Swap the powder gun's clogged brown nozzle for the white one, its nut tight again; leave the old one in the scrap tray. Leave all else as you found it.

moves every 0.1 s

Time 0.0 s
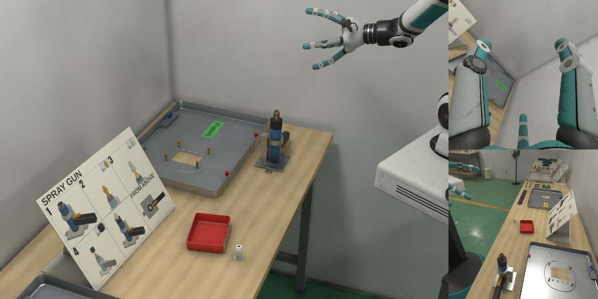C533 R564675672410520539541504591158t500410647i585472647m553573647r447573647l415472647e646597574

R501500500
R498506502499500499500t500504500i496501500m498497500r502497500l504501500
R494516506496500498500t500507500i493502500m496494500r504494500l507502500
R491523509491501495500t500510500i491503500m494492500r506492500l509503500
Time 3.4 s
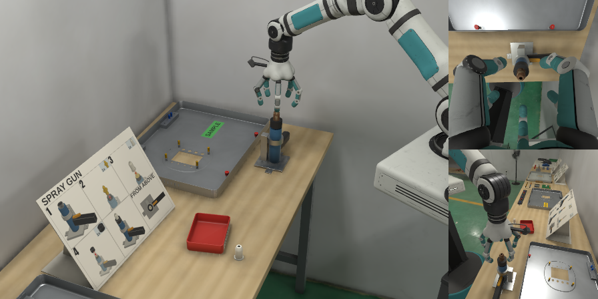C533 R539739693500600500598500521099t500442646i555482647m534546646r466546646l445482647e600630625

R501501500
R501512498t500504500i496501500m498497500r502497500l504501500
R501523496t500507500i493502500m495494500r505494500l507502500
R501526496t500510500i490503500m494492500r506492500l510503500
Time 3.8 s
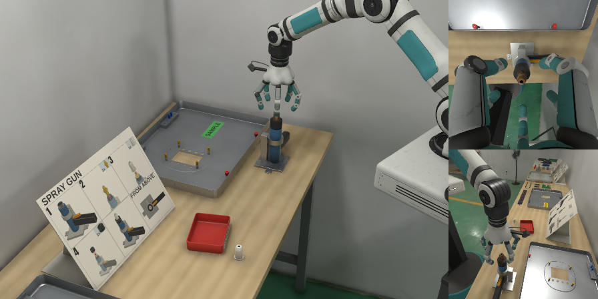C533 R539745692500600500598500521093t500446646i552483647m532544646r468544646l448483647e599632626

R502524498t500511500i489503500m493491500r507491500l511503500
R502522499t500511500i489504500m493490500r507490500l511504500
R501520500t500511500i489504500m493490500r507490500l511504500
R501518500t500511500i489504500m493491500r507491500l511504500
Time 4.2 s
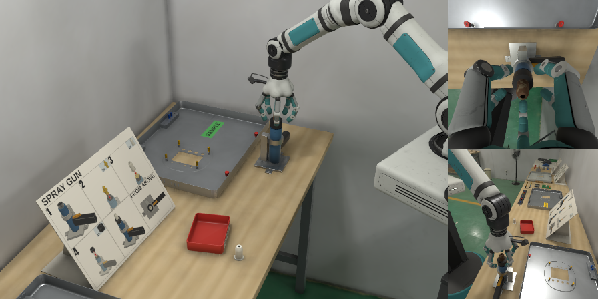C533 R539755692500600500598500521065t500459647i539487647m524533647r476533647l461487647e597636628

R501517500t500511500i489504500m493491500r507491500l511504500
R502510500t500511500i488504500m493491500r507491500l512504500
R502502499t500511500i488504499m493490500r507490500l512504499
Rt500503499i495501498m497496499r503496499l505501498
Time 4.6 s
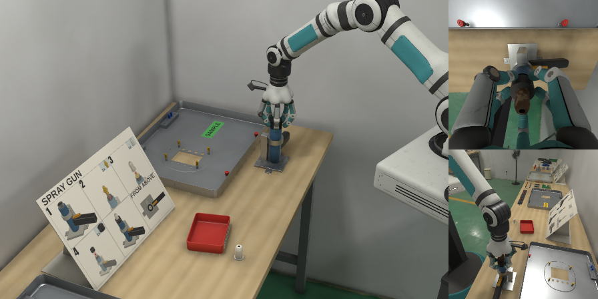C533 R539760692500600500598500521040t500472647i527492647m516523647r484523647l473492647e596639630

Rt500511494i485505491m492488492r508488492l516505491
Rt500520488i472508482m485478483r515478483l527508482
Rm485479484
Rt500522488i470509481m483478483r516477483l529509481
Rt500524486i468510478m481475480r518475480l532510479
Rt500525485i466510477m480474479r519474479l533511477
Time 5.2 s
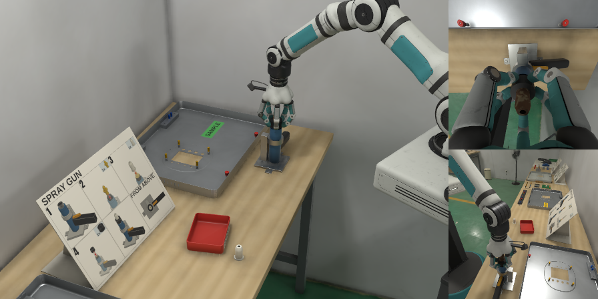C533 R539760691500600500598500521034t500474645i525492645m515520645r486520645l476492645e596639630

hold
R502497500500497500500
R502497500500478500500
R502497500500458500500
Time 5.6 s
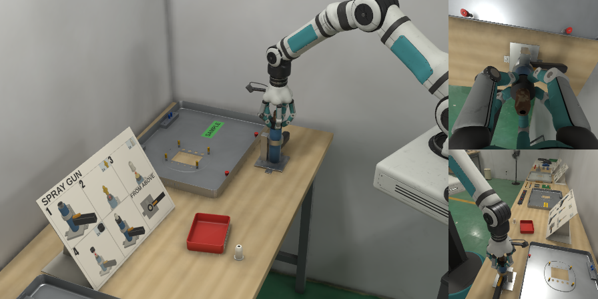C533 R539760692500600500590500543034t500474645i525492645m515520645r486521645l475492645e596639630

R501497500500450500500
R501497500500448500500
R501497500501447500500r518473478
R502497499501447500500
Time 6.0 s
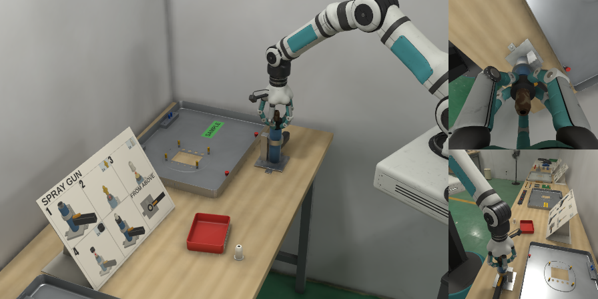C533 R539760692500600500533500595034t500474645i524493645m515520645r486521645l475492645e596639630

R502497499500448500500
R502497500500448500500
R502497500500448500500
R502497500500448500500
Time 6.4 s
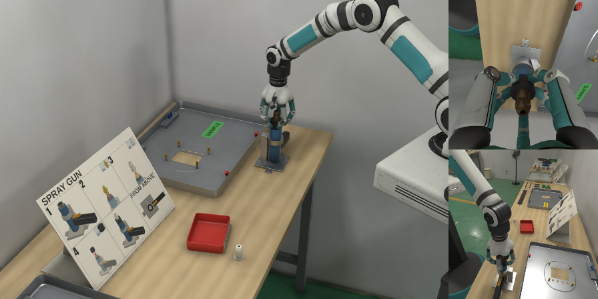C533 R539760692500600500455500589034t500474645i524493645m514520645r486521645l475492645e596639630

R502497500500448500500
R502497500500449500500
R502497500500449500500
R502497500500448500500i467508477m481473478r517472478
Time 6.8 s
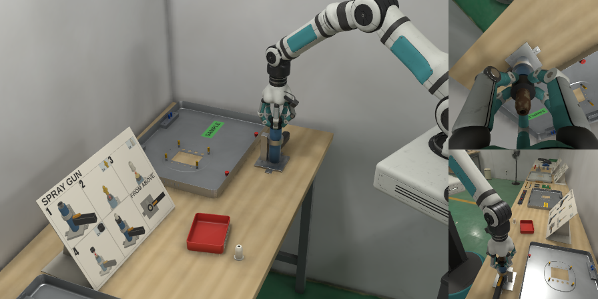C533 R539760691500600500405500531034t500474645i524493645m514520645r486521645l475492645e596639630

R502497500501448500500
R502497500501448500500
R502497500500448500500
R502497500500448500500
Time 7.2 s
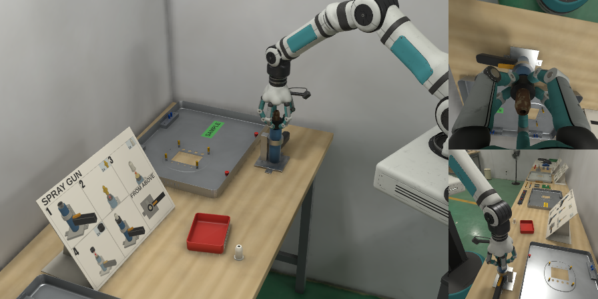C533 R539760691500600500411500454034t500474645i524493645m514520645r485520645l475492645e596639629

R502497501500448500500
R502497501500448500500
R502497501500448500500t500519489i474506484m485479485r514479485l526509484
R502497501500448500500t500507497i490502496m495492496r505492496l510503496
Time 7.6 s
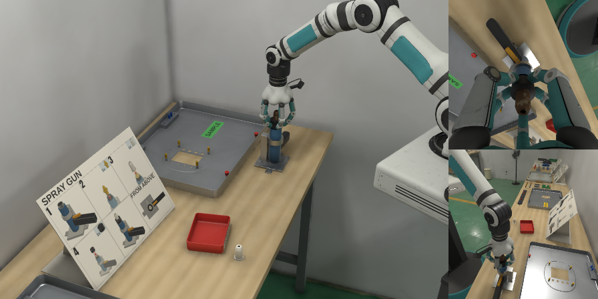C533 R539760691500600500471500404035t500474645i524493645m514521645r485521645l475492645e596639630

R502497501500448501500t500499500i500500501m500499500r500499500l500500501
R502497501500448501500i501500500m501500500r500500499l500499500
R502498500501451500500i500499499r500500499l500500499
R501499500501484500500t500499500i500499499m500500499l500500499
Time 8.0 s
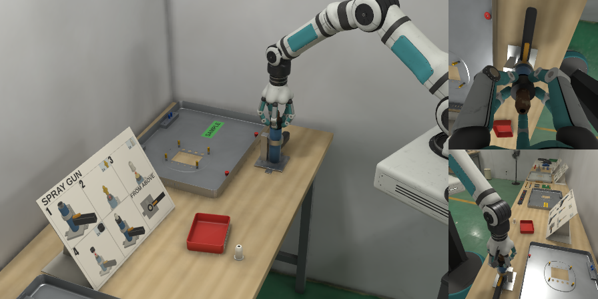C533 R539760692500600500540500408039t500472645i526492646m516522646r483523645l473491646e596639629

R501499500500526500500t500497500i503499500m501501499r500501500l498500499
R502498500500547500500t500494500i506498500m503505500r497504500l495499500
R501498500500551500500t500495501i506498501m504506501r496505501l494498501
R501499499500552501500t500496501
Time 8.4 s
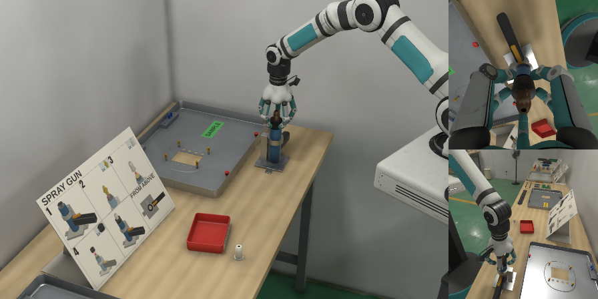C533 R539759692500600500473500404050t500467646i531490646m519527646r481527646l468490646e596639629

R501500499500552501500m502502501
R502499500500552500500i501499500
R502499500499552500500i501499500
R501499499499552500500
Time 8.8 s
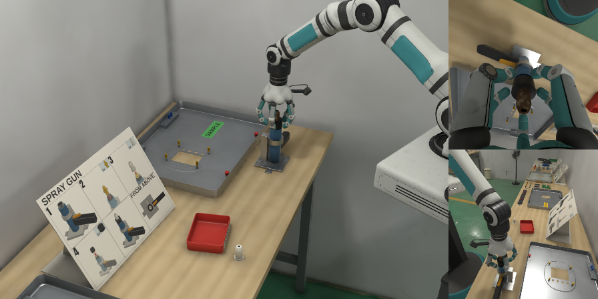C533 R539760692500600500412500452053t500466646i533489646m520528646r480528646l467489647e596639629

R501499500500552500500
R501498500500551500500
R502498499500551500500
R502499499500552500500
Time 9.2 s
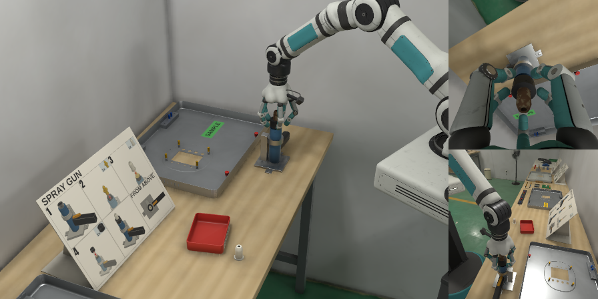C533 R539759691500600500404500529053t500466646i533489646m520528646r480528646l467489647e596639629

R501499500500552500500
R501499500500552501500
R501499500500552501500
R502498500500552500500
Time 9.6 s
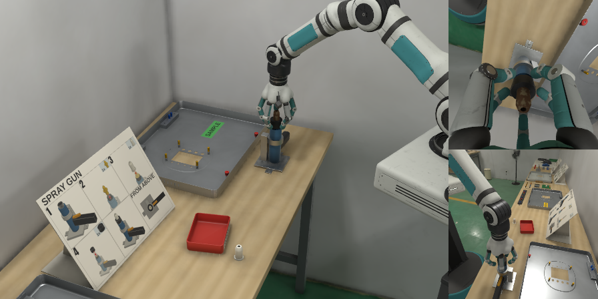C533 R539759692500600500454500589053t500466646i533489646m520528646r480528646l467489647e596638629

R502498500500552500500
R501499499500552500500
R501499499500551501500
R501499500500551501500
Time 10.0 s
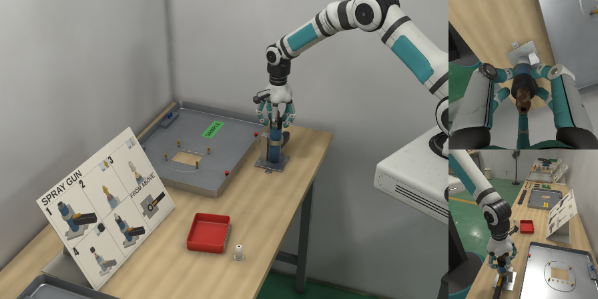C533 R539759691500600500531500595053t500466646i533489646m520528646r480528646l467489647e596638629

R502498500500552500500
R502499500500552500500l501500500
R501499500500552501500t500504500i497501500m498497500r502497500l504501500
R501499500500552501500t500507500i493502500m496494500r504494500l508502500
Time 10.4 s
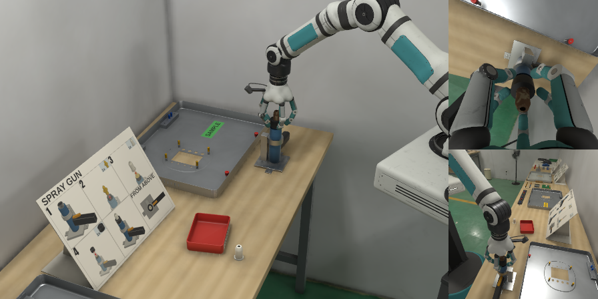C533 R539759692500600500590500544050t500468646i532490646m520527647r480527646l469490647e596638629

R502498500500538500500t500510500i490503500m494492500r506492500l505502500
R502499499500516500500t500505500i496501500m497496500r503496500l505502500
R501499499t500499500i495502500m497496500r503496500l505502500
R501499500500500500500t500506497i493503497m495494497r504494497l508503497
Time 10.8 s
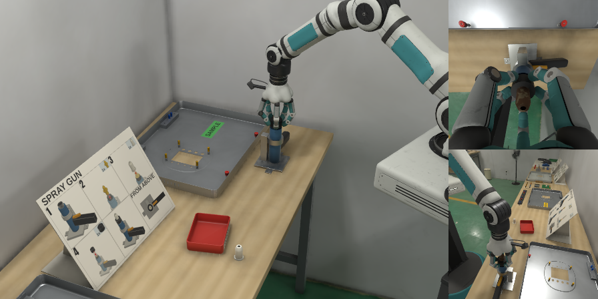C533 R539759691500600500598500521039t500472647i526492647m516522647r484522647l474492647e596638629

Rt500515493i481506490m488484490r511484491l518506490
Rt500522489i472509483m483477483r516477484l528509483
Rt500520490i474508485m484478485r515479485l526508485
R502498500500486500500t500518491i476508486l524507486
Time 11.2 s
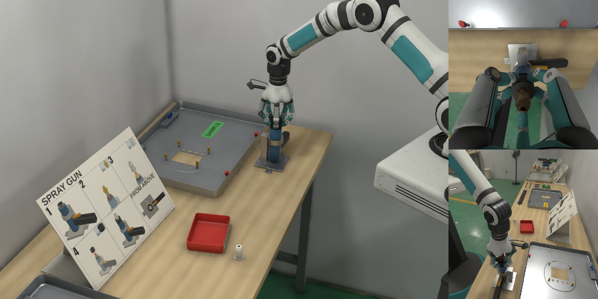C533 R539759692500600500597500524035t500474646i524492646m515521646r485521646l475492646e596638629

R502498500500465500500m486479486r515480486
R502498500500452500500i477507487r514481487l523507487
R502498500500449500500t500517492m487480487
R502498500500448500500
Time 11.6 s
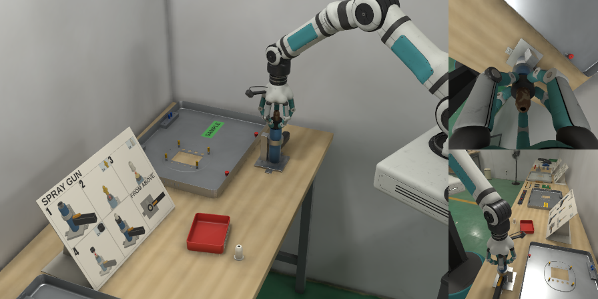C533 R539759692500600500558500582035t500474646i524492646m515521646r485521646l475492646e596638629

R502498500500448500500l522508487
R502498500500448500500
R502498500500448500500
R502498500500448500500i478507488r514482488l522507488
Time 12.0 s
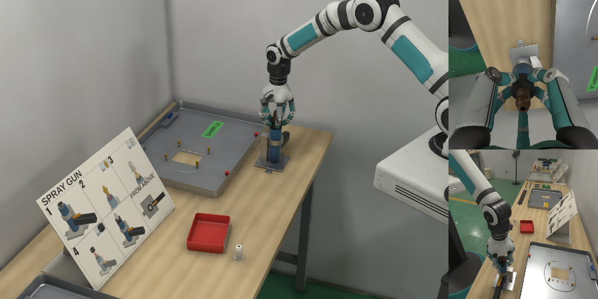C533 R539759691500600500482500598035t500474646i524492646m515521646r485521646l475492646e596638629

R502498500500448500500
R502499500500448500500
R502499500501448500500
R502498500501448500500t500516492m488480488l521507488
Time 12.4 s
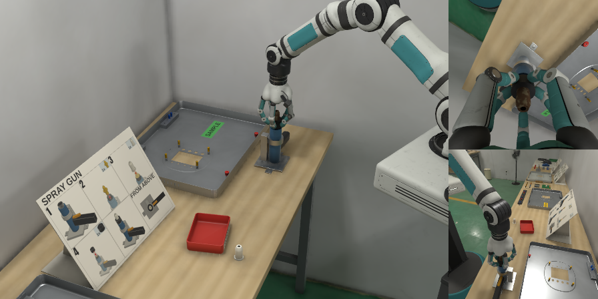C533 R539759691500600500417500556035t500474646i524492646m515521646r485521646l475492646e596638629

R502498500500448500500
R502499500500448500500
R502499500500448500500
R502498500500448500500
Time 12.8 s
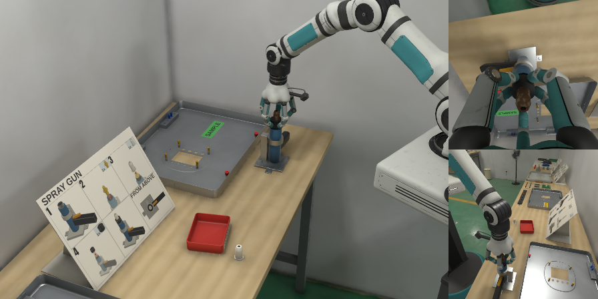C533 R539759691500600499402500479035t500474646i524492646m515521646r485521646l475492646e596638629

R502499500501448500500
R502499500501448500500
R502498500500448500500
R502499500500448500500i479507489m488481488r513482489l521506489
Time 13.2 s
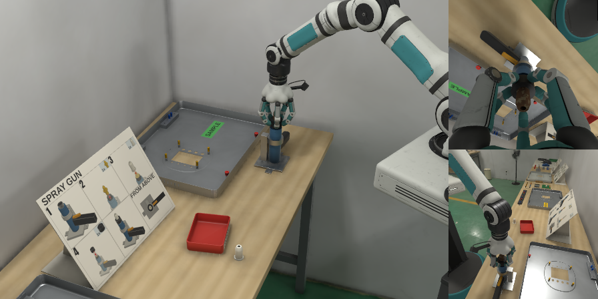C533 R539759691500600500446500416035t500474646i524492646m515521646r485521646l475492646e596638629

R502499500500448501500t500508497i490504495m494490495r506491495l510503495
R502499500500448500500t500499500i499500500m500499500r501500500l500500501
R501499500500448500500i501500500m501500500r500501500l499500500
R501499500500448500500t500499500i501499500m501500500
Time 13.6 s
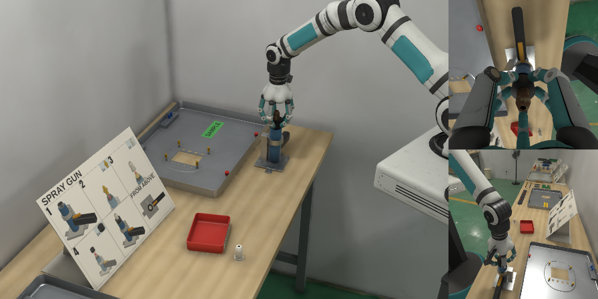C533 R539759691500600500523499403039t500472646i526492647m516522647r484523647l473492647e596638629

R501499500500468501500m501500499r500500499l500500499
R501499500500510501500t500499499i501499499m501501499r500501499l499500499
R502499500500541500500t500494500i505498500m503504500r498504500l495499500
R502499500500551500500t500493500i508498500m504506500r496506500l493498500
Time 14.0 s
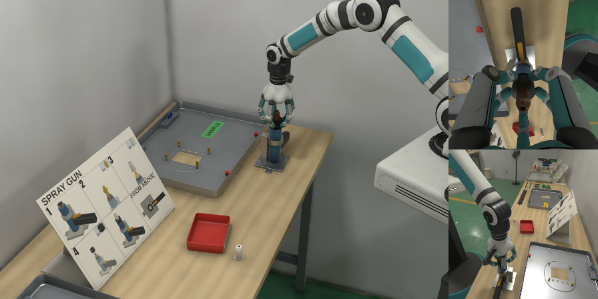C533 R539759692500600500501500400045t500469646i529490646m518525646r482525646l471491646e596638629

R501499499500552500500i506498500m503505500l495498500
R501499499500552500500i503499500r498502500
R501499500500552500500m500501500
R501499500500552500500
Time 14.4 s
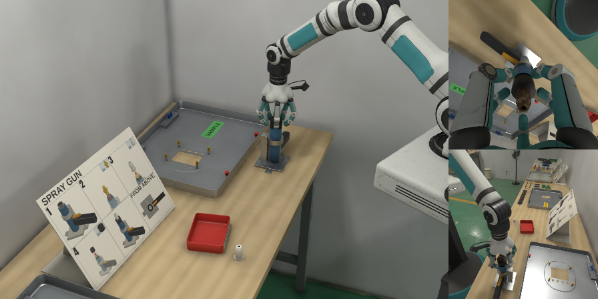C533 R539759692500600500429500430053t500465646i533489646m521528646r480528646l467490646e596638629

R502499500500552500500
R502499499500552500500
R501499500500552500500
R501499500500551500500
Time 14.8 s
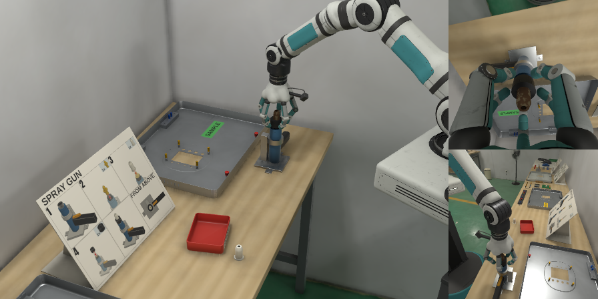C533 R539759692500600500400500492053t500465646i533489646m520529646r480528646l467490646e596638629

R501499500500551501500
R502499499500552501500
R502499499499552500500
R501499500499552500500
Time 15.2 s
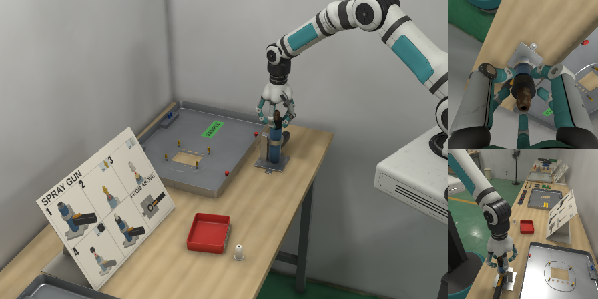C533 R539759691500600500431500573053t500465646i533489646m520529646r480528646l467490646e596638629

R501499500500552500500
R502499500500552500500
R502499500500552500500
R501499500500551500500
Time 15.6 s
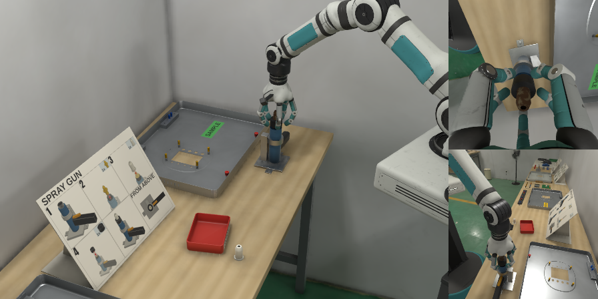C533 R539759692500600500504500600053t500465646i533489646m520529646r480528646l467490646e596638629

R501499499500551501500
R501499499500552501500
R502498500500552500500
R502499500500552500500t500502500i498501500m499498500r501499500l502500500
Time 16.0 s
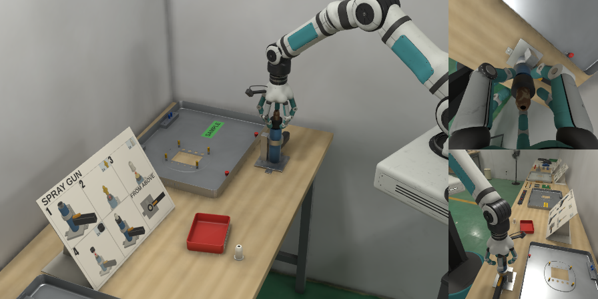C533 R539759692500600500574500567053t500465646i533489646m520528646r480528646l467490646e596638629

R501499500500552500500t500506500i495502500m497495500r503496500l505501500
R501499500500545500500t500509500i492503500m495493500r505493500l508503500
R501499500500525500500t500501500i498501500m499498500r501498500l502501500
Rt500508497i488504495m492489495r507490495l512504495
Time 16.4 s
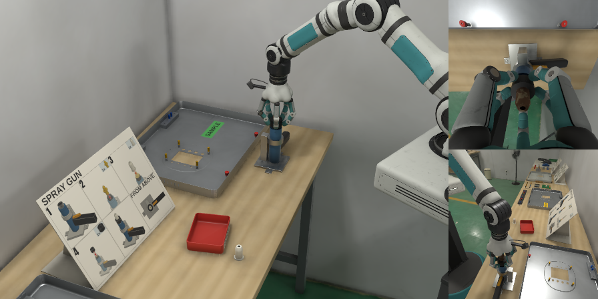C533 R539759692500600500598500521042t500471646i528491646m517523646r483523646l472491646e596638629

Rt500518491i476508487m485479487r515480487l525508487
R502499499500500500500t500528484i465511476m478470475r522470476l536511475
Ri467510477m479472477r521472477l535511476
Ri467510478r520472478l534511477
Rt500525485
hold
R502497500
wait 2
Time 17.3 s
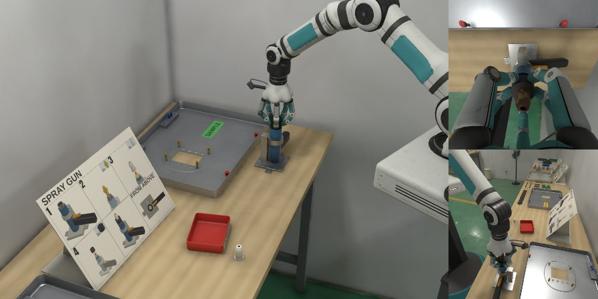C533 R539759691500600500598500521034t500474645i524493644m515520645r485520644l476492645e596638629

R502497499500478500500
R502497499500456500500
R502497499500449500500
R502497499500448500500
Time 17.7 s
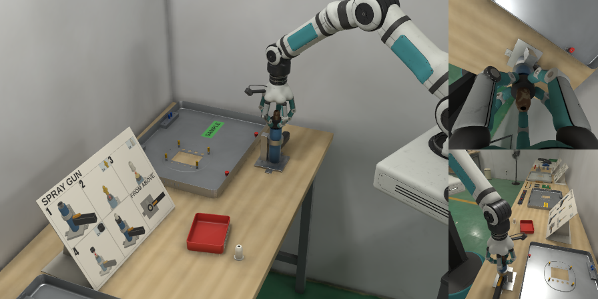C533 R539759691500600500567500574034t500474645i525493645m515520645r485520644l476492645e596638629

R502497499500447500500
R502497499500447500500
R502497499500448500500
R502497499500448500500i466508477m480472477l533511477
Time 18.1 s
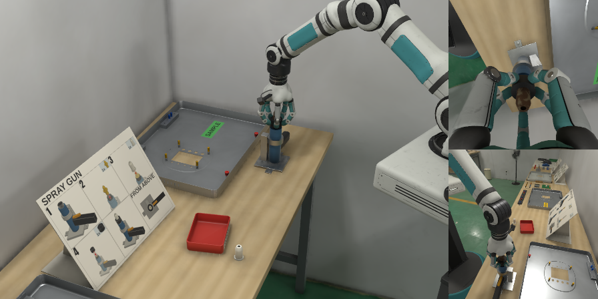C533 R539759691500600500494500600034t500474645i525493645m515521645r485520645l476492645e596638629

R502497499500447500500
R502497499500447500500
R502497499500448500500
R502497499500448500500
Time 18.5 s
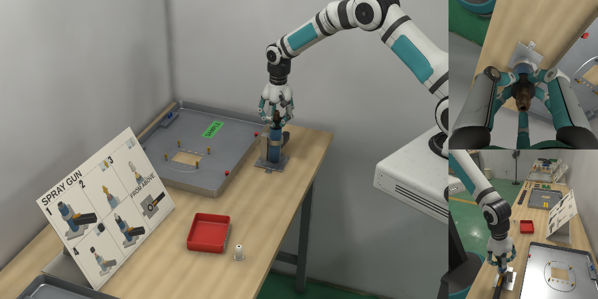C533 R539759691500600500424500565034t500474645i524493645m515520645r485521645l476493645e596638629

R502497499500448500500
R502497500500448500500
R502497500500447500500
R502497499500447500500
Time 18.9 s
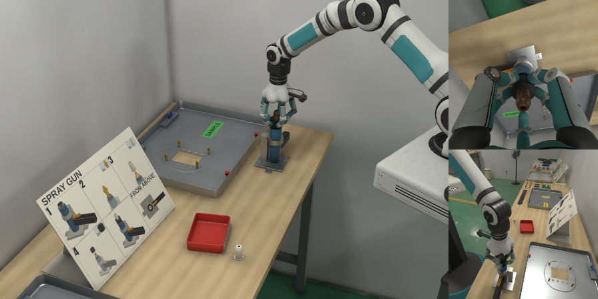C533 R539759691500600500400500491034t500474645i524493645m515520645r485521645l476493645e596638629

R502497499501448500500
R502497500501448500500
R502497500500448500500
R502497500500448500500
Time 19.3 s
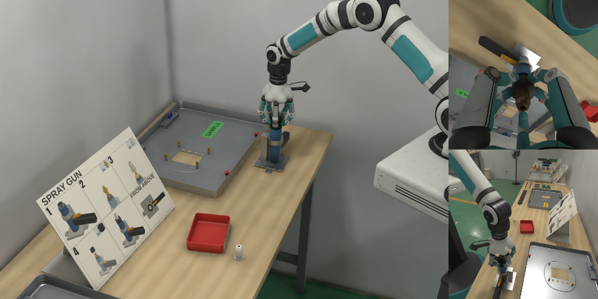C533 R539759691500600500436500423034t500474645i524493645m515520645r485521645l475493645e596638629

R502497500500448500500t500519490i474507485m484478485r515478485l527508484
R502497500500448500500t500507497i490502496m494492496r506492496l510503496
R502497500500448500500t500499500i500500501m500500501r500500501l500501500
R502498500500448500500i501500500m501500500r500501500l499500500
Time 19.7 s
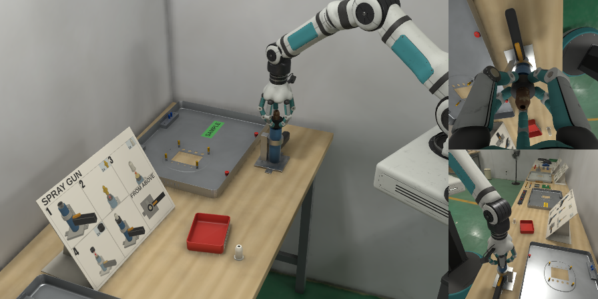C533 R539758691500600500511500401038t500472646i526492646m515522646r484522646l474492646e596638629

R502498500500451500500t500500499m501500499
R501499499500484500500t500500499i500500499m500500499r500500499l500500499
R501499499500525501500t500498499i502499499m501502499r499502499l499500499
R502499500500547501500t500496500i504498499m502503499r498503499l497499499
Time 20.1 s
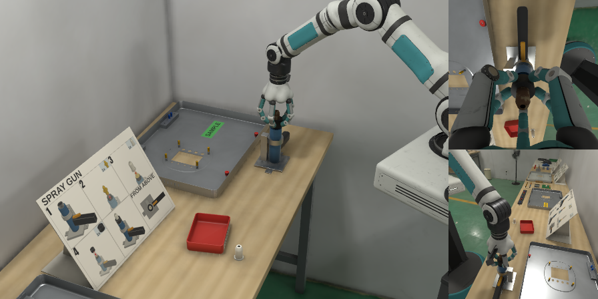C533 R539758691500600500513500401041t500471645i527492645m516523645r483523645l472492645e596638629

R502499500500552500500l497499499
R501499500500552500500t500499500i502499500m501502500l498499500
R501499499500552500500t500499501i502499501m502502501r499502501l497499501
R501499499500552500500t500498501i502499501m502503501r498502501
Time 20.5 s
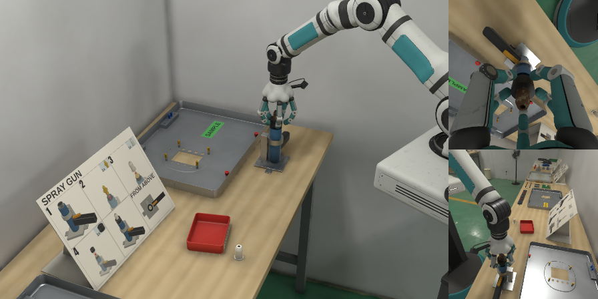C533 R539758691500600500438500422047t500468646i530490645m518525645r482526645l469490645e596638629

R501499500500552500500i503499501m502503501r498502501
R501499500500552500500t500498501i502499501m502502501r498502501l498499501
R502499500499551500500
R502499500499551500500
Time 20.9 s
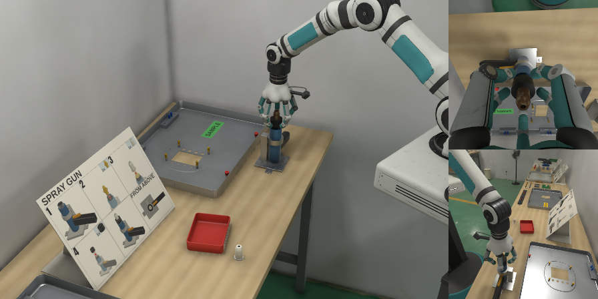C533 R539758691500600500401500489053t500466647i533489646m520528646r480528646l467490646e596638629

R501499500500552500500
R501499499500552500500
R502499499500552501500
R502499500500552501500
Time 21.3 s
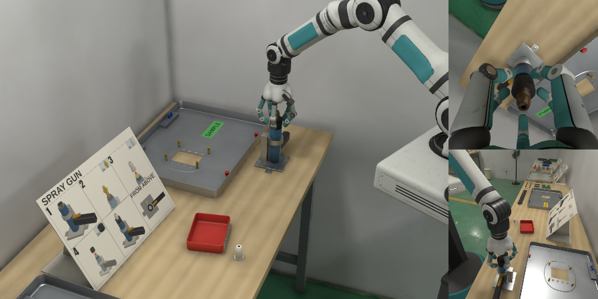C533 R539758691500600500423500564053t500465647i533489646m521528646r480528646l467489647e596638629

R501499500500552500500
R501499500500552500500
R501499500500551500500
R502499500500551500500
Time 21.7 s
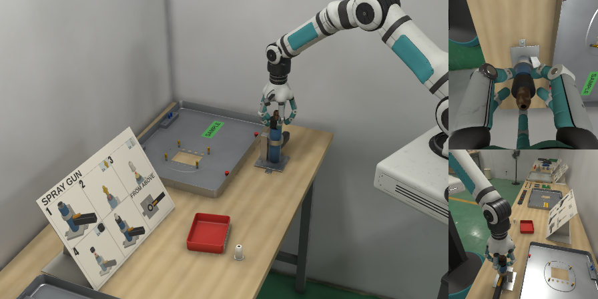C533 R539758691500600500492500600053t500465647i533489646m521528646r480528646l467489647e596638629

R502499499500552500500
R501499499500552501500
R501499500500552501500
R502499500500552500500
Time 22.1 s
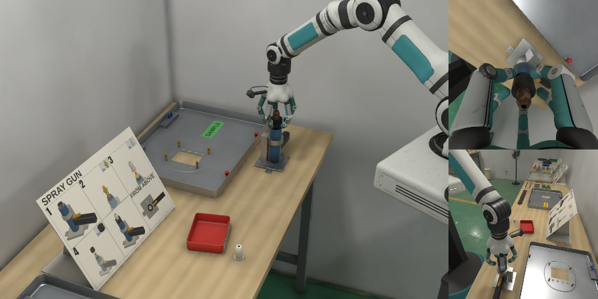C533 R539758691500600500566500575053t500465647i533489646m521528646r480528646l467489647e596638629

R502499500500552500500
R501499500500552500500t500501500i501500501m500501501
R501499500500552500500t500504500i498501501m498498501r502498501l504501500
R501499499500551501500t500505500i494502500m496495500r504495500l507502500
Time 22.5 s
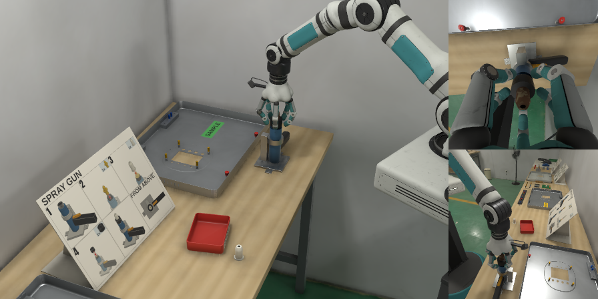C533 R539758691500600500600500506050t500468647i532490647m520527647r480527647l469490647e596638629

R501499499500539501500t500505500i490503500m494492500r506492500l510503500
R502498500500519500500t500505500i494502500m497495500r503495500l505502500
Rt500505500i495502500m497496500r503496500l505501500
Rt500504498i494502497m496495497r503495497l507502497
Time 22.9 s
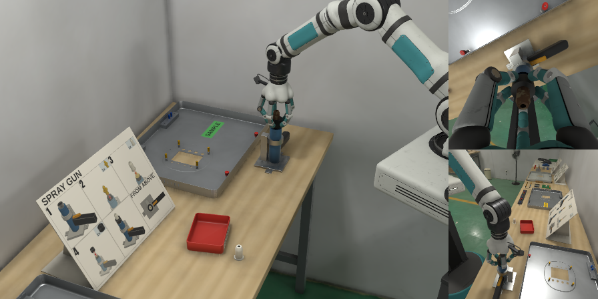C533 R539758691500600500598500479039t500472647i526491647m516522647r484522647l474492648e596638629

Rt500512494i483506491m489486491r510486491l518506491
Rt500517490i475508485m485479485r515479485l526508484
Rt500516492i477508487m486481487r514481488l524508486
R502498500500488500500t500517491i476508486m485480486r514480486l525508485
